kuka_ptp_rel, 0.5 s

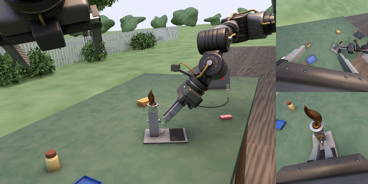R joints 85 -3 -97 108 -62 -44 -36, 470 143 75, 47 49 -73, 72 -69 0, 16. L joints 77 115 -49 128 -51 27 -73, 367 491 330, 70 -39 -59, -41 -91 11, 110. Torso joints 669. Camera -17 627 361, 76 -58 -28, -62 -78 -8

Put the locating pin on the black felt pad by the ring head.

R: PTP_REL {A1 -0.98, A2 -0.29, A3 -0.42, A4 -2.20, A5 2.05, A6 0.12, A7 -2.89}
L: PTP_REL {A1 -0.02, A2 -0.04, A3 -0.02, A4 -0.05, A5 0.00, A6 -0.01, A7 -0.03}
